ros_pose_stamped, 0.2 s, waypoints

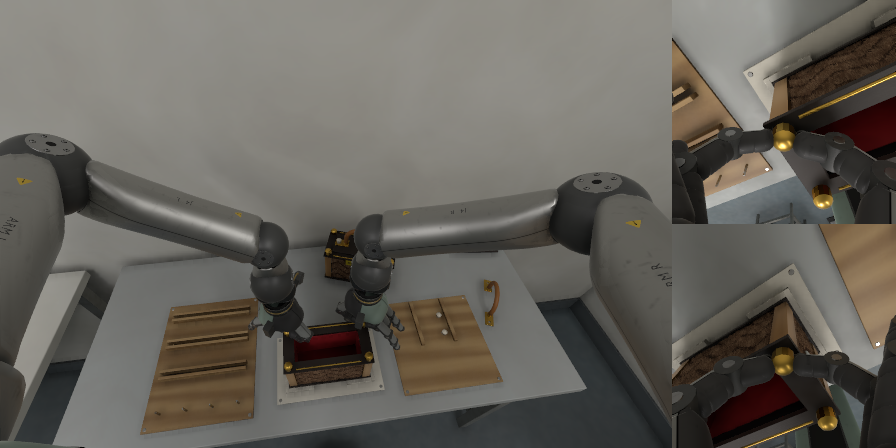R 445 -27 125, 0 0 -100, -26 -97 0, 12, tips 0 -16 128, 23 86 142, 0 14 130, -23 86 141. L 408 145 124, 0 0 -100, -34 -94 0, 12, tips 0 16 128, 23 -87 141, 0 -14 130, -23 -86 141. Base. Camera 134 8 828, 66 6 -75, 9 -100 0
right_pose: {position: {x: 0.4454, y: -0.0273, z: 0.1247}, orientation: {x: 0.991, y: -0.131, z: -0.001, w: 0.000}}
right_gripper: {position: 0.0116}
right_thumb: {thumb_x: 0.0000, thumb_y: -0.0157, thumb_z: 0.1282}
right_index: {index_x: 0.0230, index_y: 0.0864, index_z: 0.1417}
right_middle: {middle_x: 0.0000, middle_y: 0.0135, middle_z: 0.1300}
right_ring: {ring_x: -0.0230, ring_y: 0.0863, ring_z: 0.1408}
left_pose: {position: {x: 0.4083, y: 0.1454, z: 0.1241}, orientation: {x: -0.985, y: 0.174, z: -0.001, w: 0.000}}
left_gripper: {position: 0.0121}
left_thumb: {thumb_x: 0.0000, thumb_y: 0.0155, thumb_z: 0.1282}
left_index: {index_x: 0.0230, index_y: -0.0867, index_z: 0.1405}
left_middle: {middle_x: 0.0000, middle_y: -0.0143, middle_z: 0.1305}
left_ring: {ring_x: -0.0230, ring_y: -0.0855, ring_z: 0.1414}
base: {forward: 0.0000, left: 0.0000, turn_left: 0.000}

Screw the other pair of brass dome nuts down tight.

right_pose: {position: {x: 0.4457, y: -0.0278, z: 0.1239}, orientation: {x: 0.938, y: -0.346, z: 0.003, w: -0.001}}
right_gripper: {position: 0.0000}
right_thumb: {thumb_x: 0.0000, thumb_y: -0.0075, thumb_z: 0.1239}
right_index: {index_x: 0.0230, index_y: 0.0887, index_z: 0.1399}
right_middle: {middle_x: 0.0000, middle_y: -0.0017, middle_z: 0.1216}
right_ring: {ring_x: -0.0230, ring_y: 0.0793, ring_z: 0.1448}
left_pose: {position: {x: 0.4085, y: 0.1439, z: 0.1233}, orientation: {x: -0.924, y: 0.383, z: 0.000, w: 0.000}}
left_gripper: {position: 0.0005}
left_thumb: {thumb_x: 0.0000, thumb_y: 0.0073, thumb_z: 0.1241}
left_index: {index_x: 0.0230, index_y: -0.0797, index_z: 0.1445}
left_middle: {middle_x: 0.0000, middle_y: 0.0018, middle_z: 0.1219}
left_ring: {ring_x: -0.0230, ring_y: -0.0795, ring_z: 0.1444}
base: {forward: 0.0001, left: 0.0000, turn_left: 0.000}
